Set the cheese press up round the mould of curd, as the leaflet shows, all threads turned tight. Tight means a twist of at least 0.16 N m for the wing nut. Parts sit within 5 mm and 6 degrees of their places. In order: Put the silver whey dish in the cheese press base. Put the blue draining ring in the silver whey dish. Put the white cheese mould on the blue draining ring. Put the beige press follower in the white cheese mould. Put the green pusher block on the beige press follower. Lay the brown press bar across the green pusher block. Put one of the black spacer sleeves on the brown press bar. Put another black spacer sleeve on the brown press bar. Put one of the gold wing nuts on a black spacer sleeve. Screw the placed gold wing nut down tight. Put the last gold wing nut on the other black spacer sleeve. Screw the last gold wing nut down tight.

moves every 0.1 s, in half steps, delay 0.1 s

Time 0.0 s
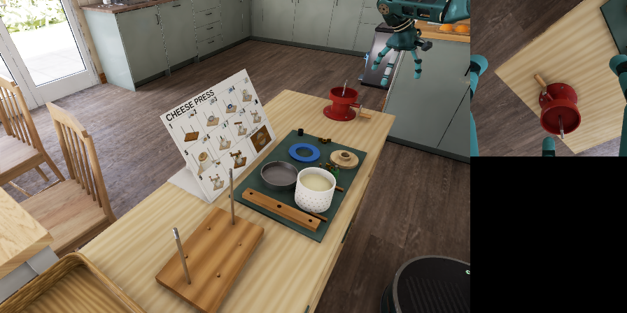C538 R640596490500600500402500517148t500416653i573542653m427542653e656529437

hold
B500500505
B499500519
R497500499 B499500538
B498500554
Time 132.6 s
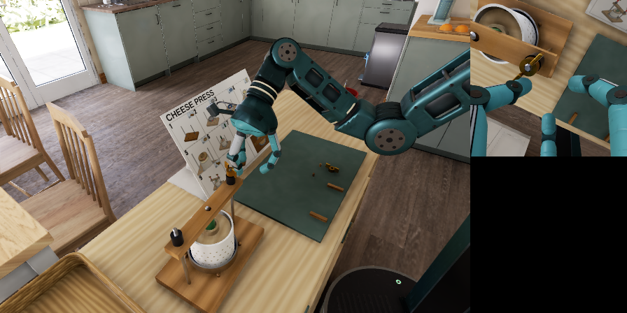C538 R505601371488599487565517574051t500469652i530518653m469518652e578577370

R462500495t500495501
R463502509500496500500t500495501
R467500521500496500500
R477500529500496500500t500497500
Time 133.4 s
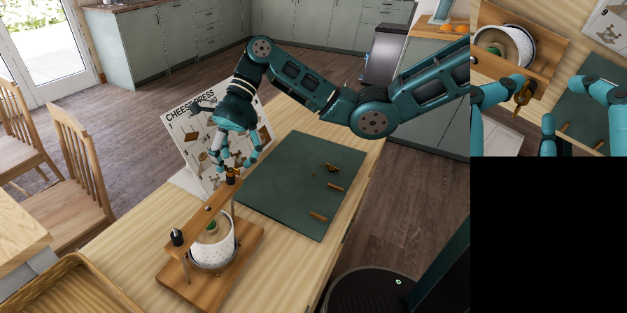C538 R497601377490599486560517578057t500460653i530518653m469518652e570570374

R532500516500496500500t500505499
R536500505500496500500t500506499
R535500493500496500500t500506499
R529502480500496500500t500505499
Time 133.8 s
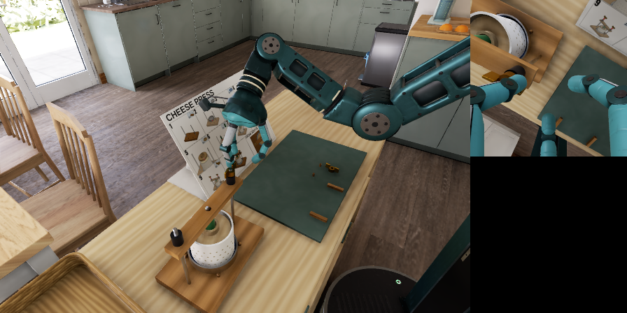C538 R503601380490598486558517580055t500463653i530518653m469518652e573572376

R520500469500494500500
R509500464
R495500464500496498500
R482502469500496498500t500498501
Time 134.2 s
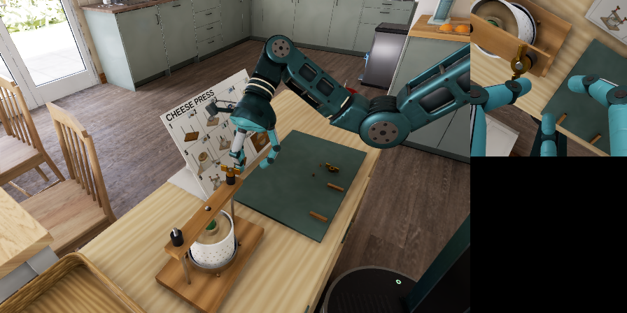C538 R506601374490598486556518581052t500468651i530518653m469518652e576575373

R473500475500494500500t500497501
R466500484t500496501
R463500497500496500500t500495501
R464500513500496500500t500495501
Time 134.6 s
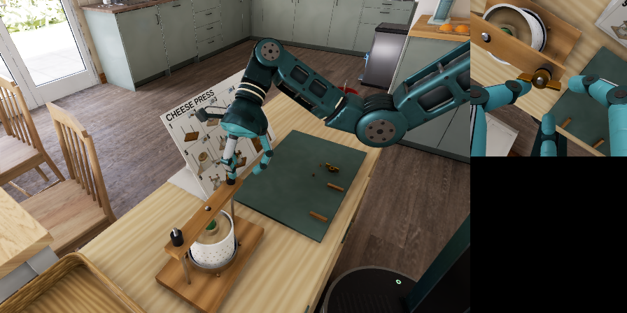C538 R502601370491598485553517583052t500468652i530518653m469518652e573573371

R470500524500496502500t500496501
R480500533t500497501
R491500536500498500500
R503500536500496500500t500501500
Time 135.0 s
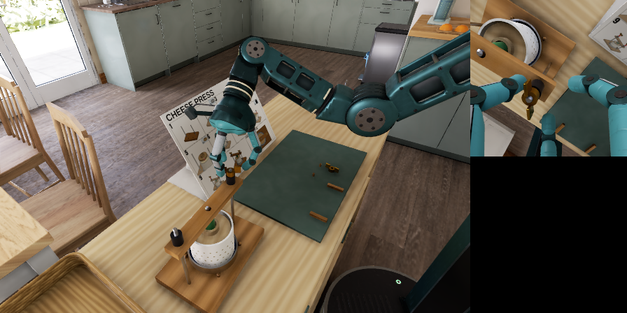C538 R495601375491598485550518585056t500461653i530518653m469518652e568568374

R516500531500496500500
R519500525t500504499
R515500513t500505499
R502500502t500505499
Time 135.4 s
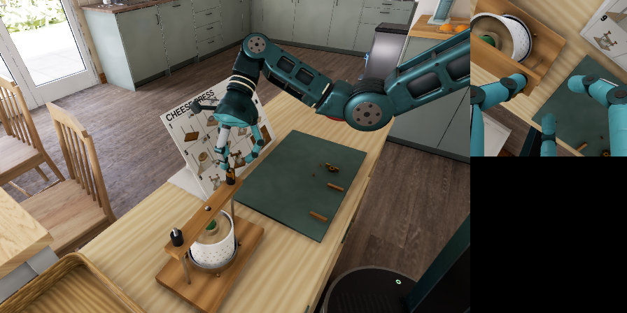C538 R498601380491598485549518586057t500461653i530518653m469518652e568567378

R486500489t500505499
R477500478500498500500t500504499
R482500469t500501500
R495500462t500499500
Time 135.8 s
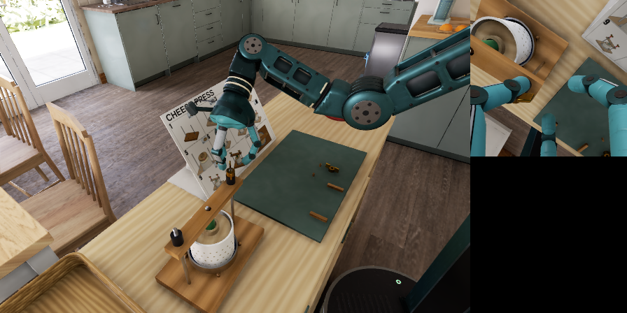C538 R495601378491598485548518586053t500466652i530518653m469518652e567566377

R509500462
R512498467505500497500
R507498474513500493500
R498498478518500490500
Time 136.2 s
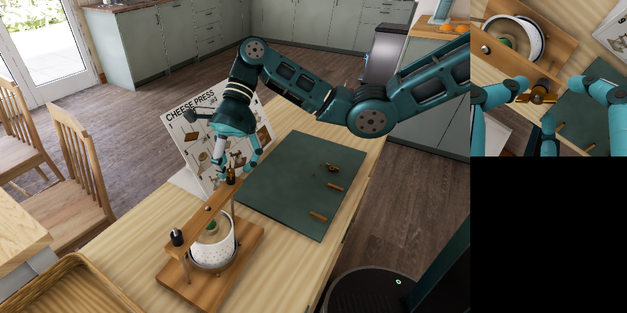C538 R496601371493599488548514586054t500465652i530518653m469518652e568568373

R493500483520500488500
R494500489516500491500
R497500495
R500500498
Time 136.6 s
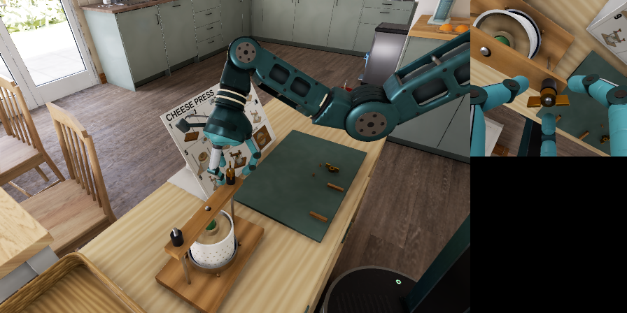C538 R495601368499600499549501587054t500465652i530518653m469518652e564566368

R500500500500500500500
hold
hold
hold
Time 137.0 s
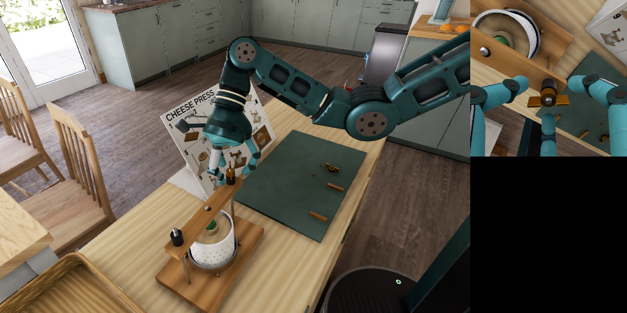C538 R495601368500600500549500587054t500465652i530518653m469518652e564566367

Rt500505500i495497500m505497500
Rt500511500i490494500m509495500
Rt500512500i489494500m510494500
Rt500512500i489494500m510494500
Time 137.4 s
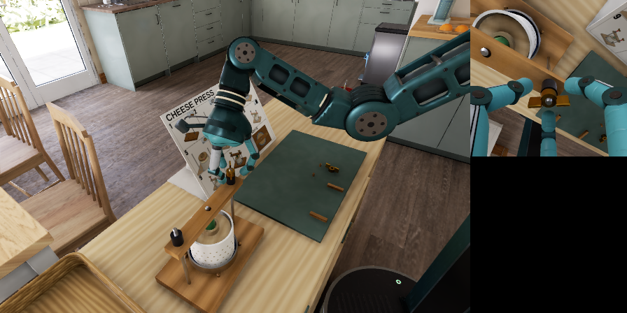C538 R495601368500600500549500587040t500473652i524514653m475515652e564566367

Rt500512500i489493500m510494500
Rt500507500i495497500m510494500
Rt500505500i494497499m505497500
Rt500503498i494497497m505497497
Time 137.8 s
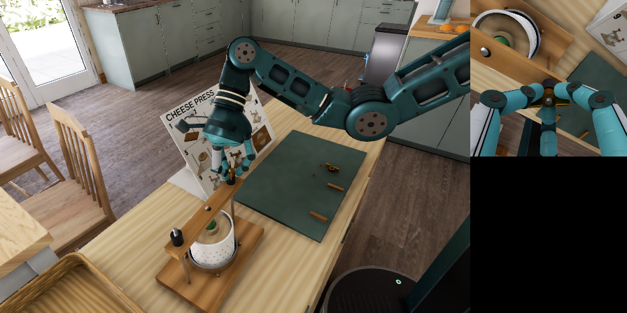C538 R495601368500600500549500587017t500484653i514508653m484509654e564566367

Rt500511494i485491491m514492491
Rt500513493i482490489m517490489
R500498498500508500500
R502496498500520500500m517490490
R502496500498528500500
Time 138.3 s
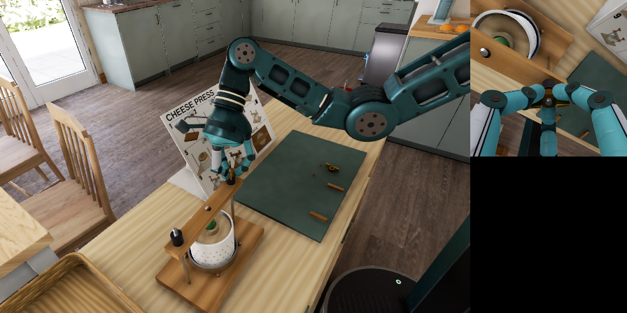C538 R495601368500600500551500586014t500486652i513507652m485509652e564566367

R500496500498532500500t500512494i483490489m518489489
R502496500500534500500t500514492i480489487m520488487
R502496498502534500500t500516491i478488485m523487485
R502496498500534500500i477487485m524486484
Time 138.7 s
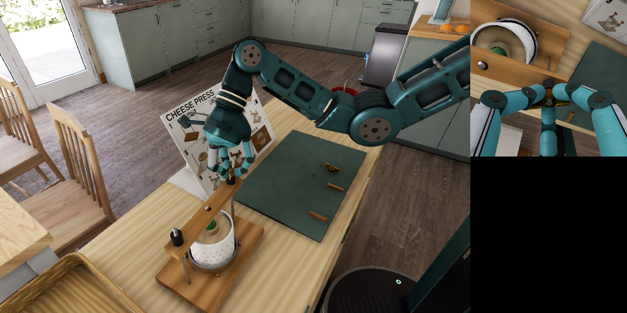C538 R495601368500600499568500573014t500486651i513507652m485509652e566569366

R502496500500532500500i477487484
R502496500500532500500
R502496500500534500500
R502496500500534500500
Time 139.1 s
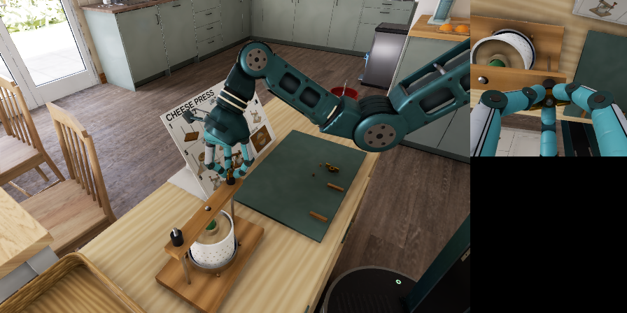C538 R495601368500600500583500556013t500487651i512507652m485509652e568571364

R502496500500534500500
R504496499500530500500
R504496499500524502500
R502496498502516500500
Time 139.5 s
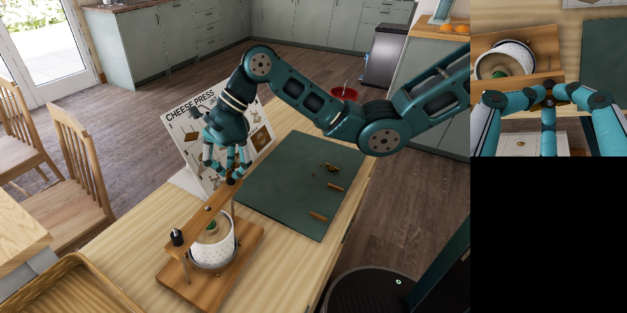C538 R495601368500600499594500535013t500488651i512507652m484509652e570572363

R502496498502510500500
R502496498500506500500
Rt500514492i477488484m525486484
Ri476488485m525486484
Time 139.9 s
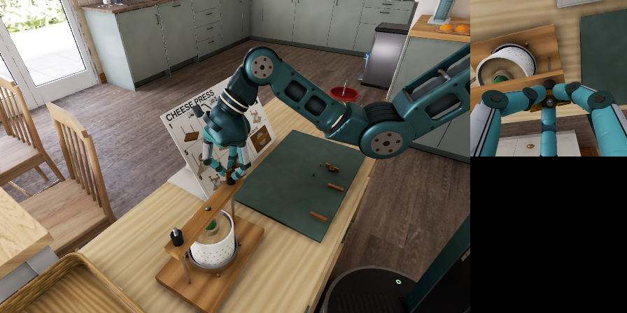C538 R495601368500600500596500528013t500488651i513507652m484509652e570573362

Ri476488485m525487484
Ri476488484
R502496500500494500500t500507496i487494493m513493493
R502496498500480500500t500499500i499500500m501500500
R502496498500472500500i501500500m499500500
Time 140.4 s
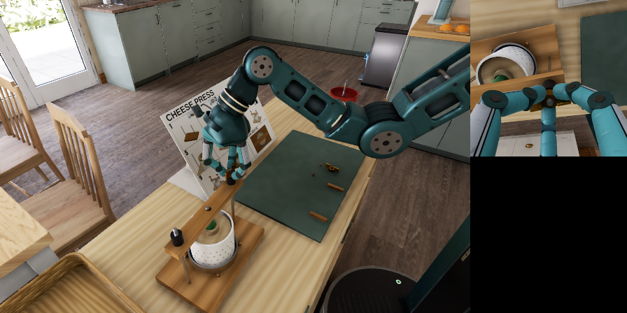C538 R495601368500600500595500532014t500487651i513507652m484509653e570573362

R502498498500472500500t500499500i501501500m499501500
R502498500500480500500t500498500i501501499m499501500
Rt500497500i501501499m498501500
Rt500490500i508505499m493504500
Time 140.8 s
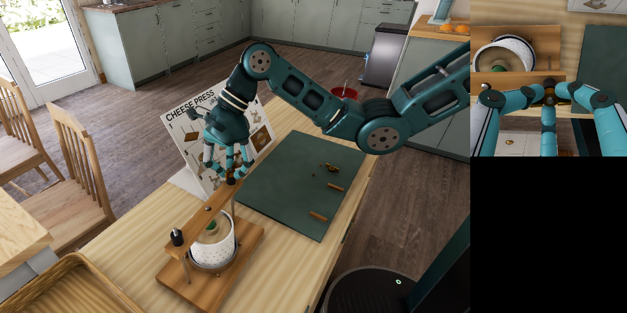C538 R495601368500600500588500548019t500485651i515509653m482510653e569572364

Rt500488501i509505500m493504500
Rm495503500
hold
hold
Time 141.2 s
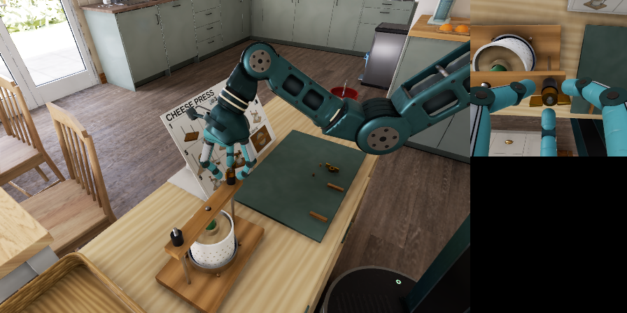C538 R495601368500600500588500548038t500473652i524514652m476514653e569572364

R500476500t500499500
R502454502
R512446508500502500500
R525458515500506500500
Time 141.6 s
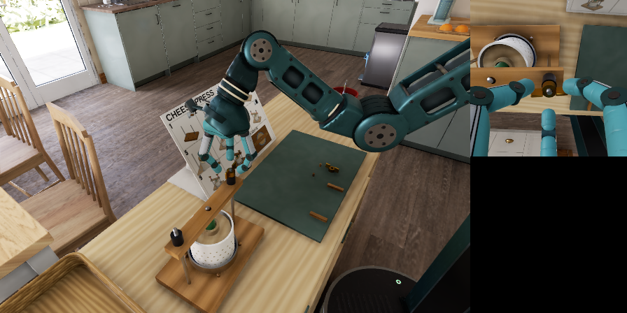C538 R496595368500600500588500547040t500472652i524514652m475514653e567570364

R549476531500512500500
R570496545500516500500
R585518557500520500500
R587536560500522498500
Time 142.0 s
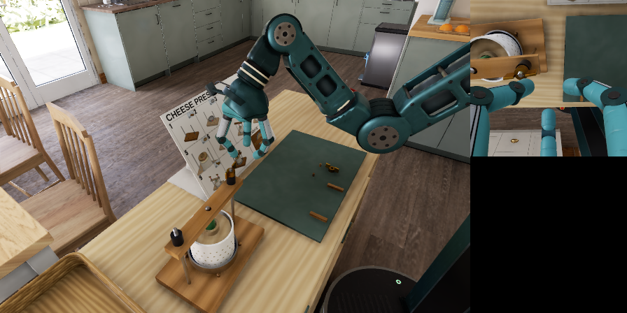C538 R507591375499600500592501539040t500472652i524514652m475514653e572573367

R587548560500522498500
R585552559500522498500
R583554557500522498500
R583556559502522498500
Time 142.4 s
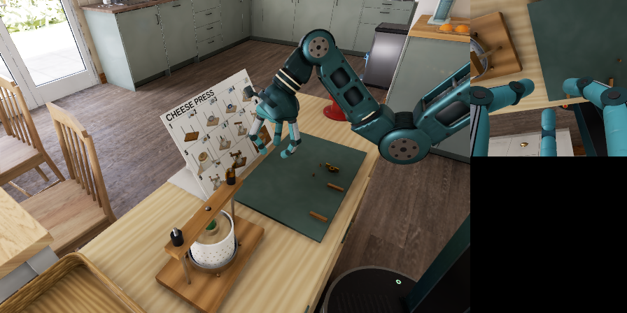C538 R525601388500600499597501523040t500472652i524514652m475514653e587583369

R583556559502522500500
R583556557500522500500
R583556557500522500500
R583558559502522498500
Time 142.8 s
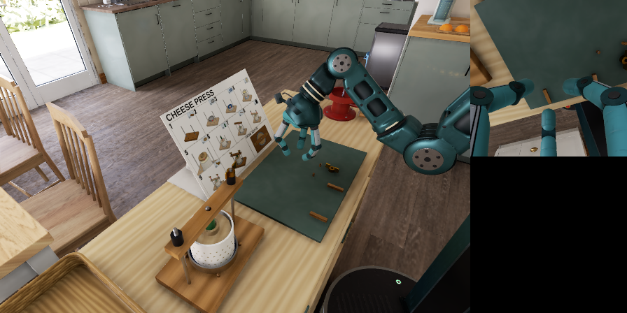C538 R543613400499600499600501507040t500472652i524514652m475514653e603589367

R583558559502522498500
R583558557502522500500
R581558557502522500500
R580558555502522500500
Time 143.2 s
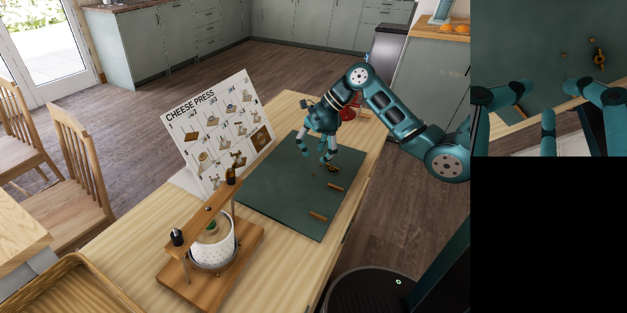C538 R560625412500600499600500491040t500472652i524514652m475514653e615592363

R573556551500522500500
R564554544500518498500
R547544533502514498500
R531530522502508500500
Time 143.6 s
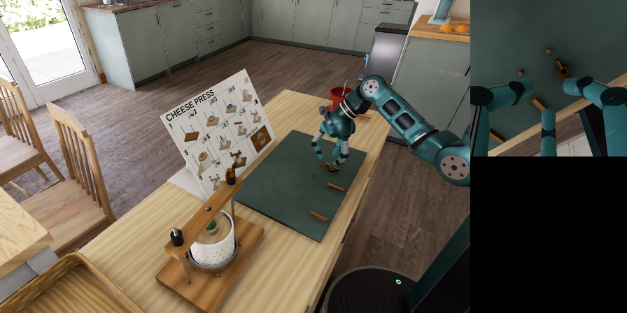C538 R575637423500600499597500477040t500472652i524514652m475514653e620592361

R517518513502504500500
R509512506
hold
R500500502500502500500
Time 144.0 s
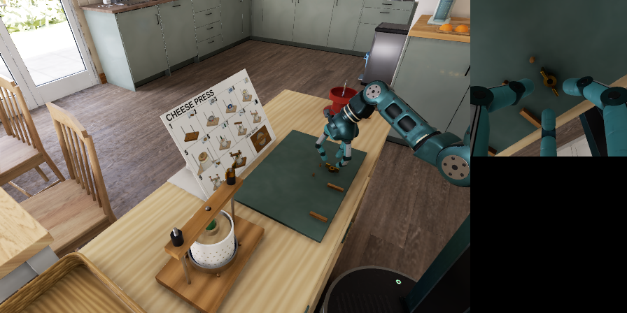C538 R579640425500600500597500474040t500472652i524514652m475514653e621593361

hold
R500500500
R500504500
R502522500
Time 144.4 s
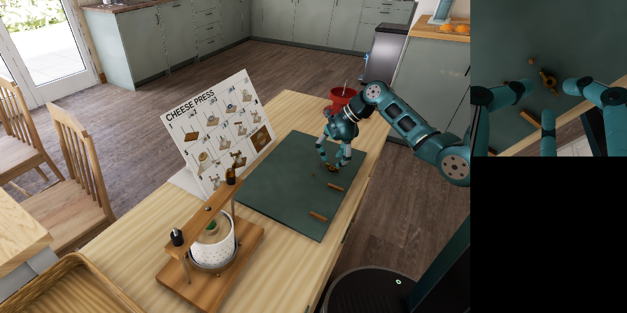C538 R579640425500600500596500473040t500472652i524514652m475514653e621593361

R502540500500498498500
R502544500
R500534500
R500522500
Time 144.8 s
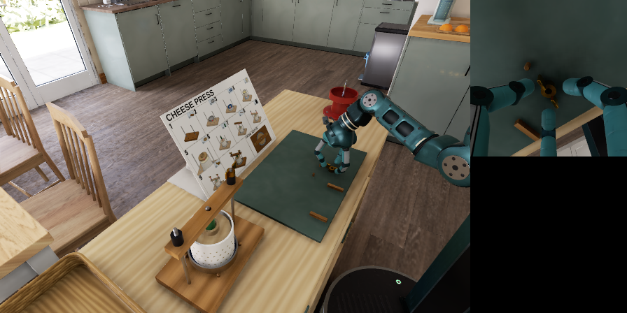C538 R579648425501600499597499474040t500472652i524514652m475514653e621593360

R500514500
hold
hold
hold
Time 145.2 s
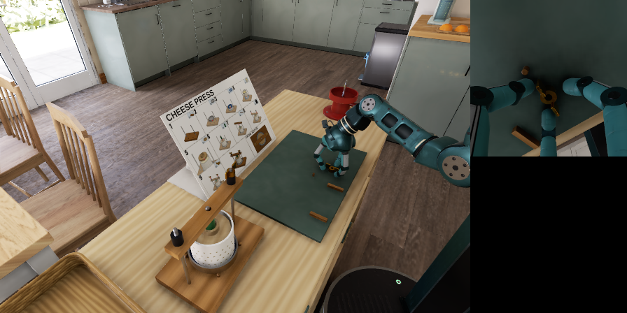C538 R579650425501600500597499474040t500472652i524514652m475514653e621593360

Rt500505500i495497500m505497500
Rt500511500i490494500m510494500
Rt500511500i490494500m511494500
Rt500511500i490494499m510494499
Rt500505498i493496497m507496496
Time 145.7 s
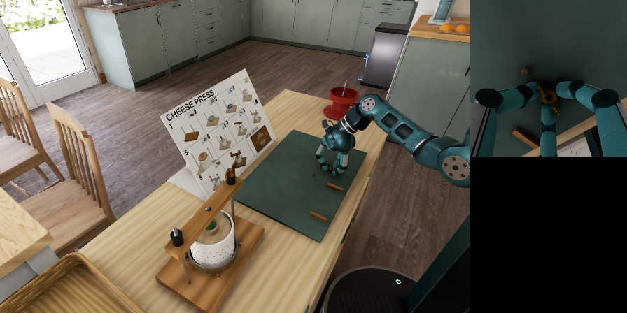C538 R579650425501600500597499474019t500482652i516509653m484509653e621593360

Rt500510494i485491491m514492491
Rt500517490i477487484m522488485
Rt500517490i477486484
R500492500t500512494i483490490m513492492
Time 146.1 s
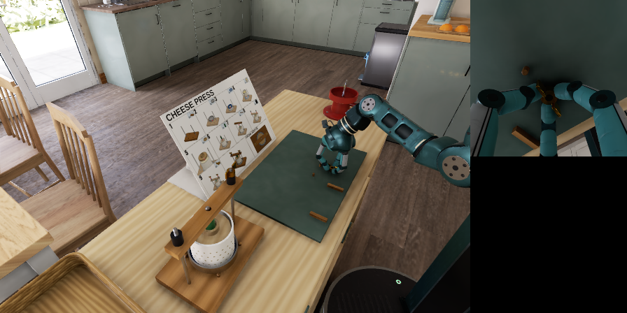C538 R579650425501600500597499474014t500484651i514508652m488507651e621593360

R500480500i484490490m512493493
R500466500t500511495
R502460500m513493493
R500462500
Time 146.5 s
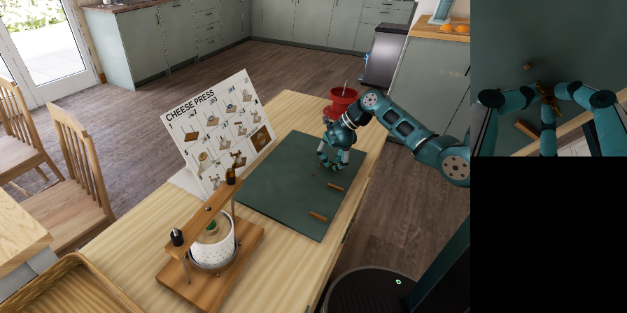C538 R579645425500600500597499474014t500484651i514508652m488507651e621593360

R500472500
R500484500
hold
R500498500
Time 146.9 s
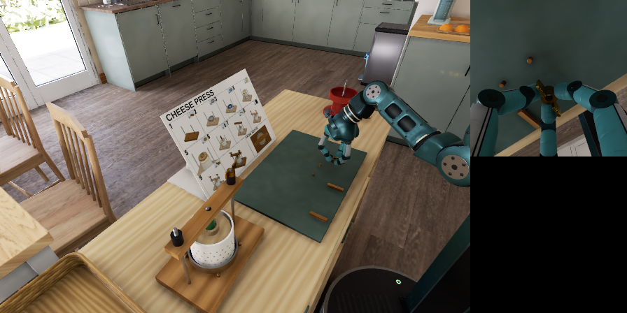C538 R579640425501600500597499474014t500484651i514508652m488507651e621593361

Ri484489490
Rt500512494i484489490
R490492492500496500500i484489490
R475478476502492500500i484489490m512493493
R457464458502484502500i484489490
R442456442500478502500i484489490
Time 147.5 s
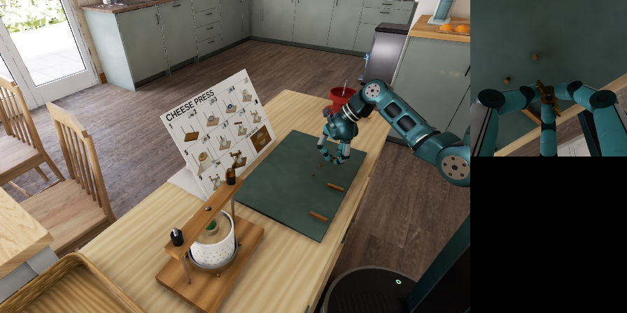C538 R577638423501600500597499477014t500484651i514508652m488507651e621593360

R431452432500476500500i484489490
R425452429500476500500t500513494i483488489m513493493
R422454428500474500500t500515492i481486487m516491491
R424456425500474500500t500516491i479485485m518490489
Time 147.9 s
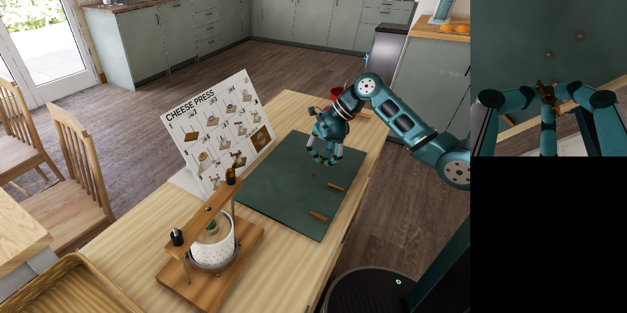C538 R563629410500600501600500493014t500484651i514508652m488507651e619593359

R424456425500474502500t501517491i478484484m519489489
R422456426500476502500i477484484
R422458426498476502500i477484484m518490489
R422460426498476502500t501514492i480486486m515492490
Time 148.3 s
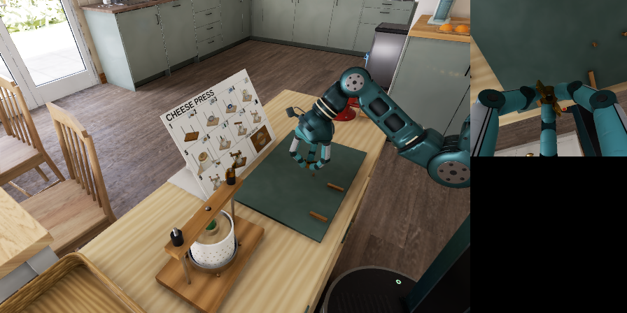C538 R549621396500600502600500510014t500485651i514508652m488507651e612592361

R422462426500478500500t501516491i479485484m517491489
R422460426500480500500t501517491i478484484m518490489
R422460426500480502500t501511494i484487489m512494494
R422462426500480502500t501512494i483487489m513493493
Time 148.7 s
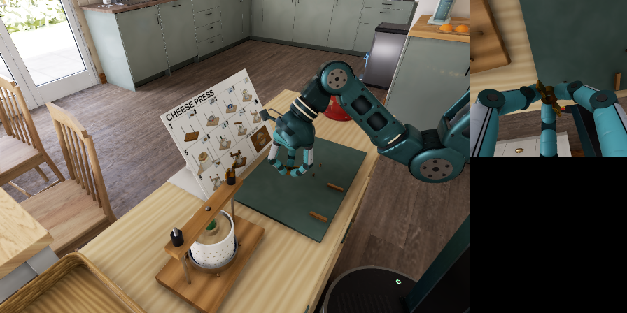C538 R530611379499600503596500528014t500485651i514508652m488507651e599589362

R420464426498482502500i484487490m512494494
R420464426498482502500t501513494i483487489m513493493
R420464426500482502500t501514493i481485487m516492491
R420466426500484502500t501516491i479484484m518490489
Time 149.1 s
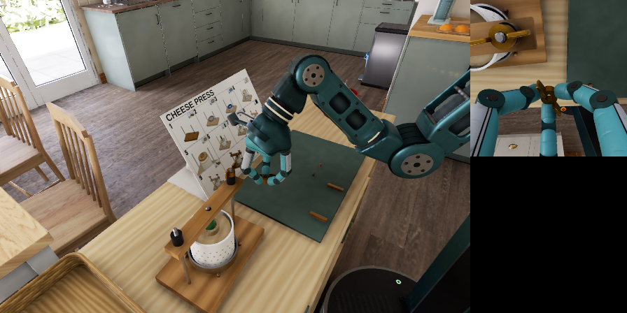C538 R516604365498600503592500539014t500484651i514508652m488507652e584583359

R420468426500486502500t501517490i478483483m519490488
R418470427500484502500t501517491i478483484
R416470427500484502500t501517491i478483484
R416472427498486502500t501517491i478483484m519490489
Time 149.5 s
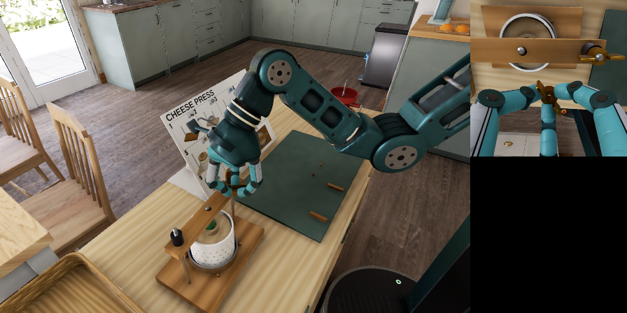C538 R496597347498600503586500551014t500485651i514508652m488507651e569573353

R419474430498486502500t501517491i478483484m518490489
R424478438500486502500t501517491i478483484
R437484449501490504500t501517491i478483484m518490489
R456490464499492504500t501517491i478483484m518490489
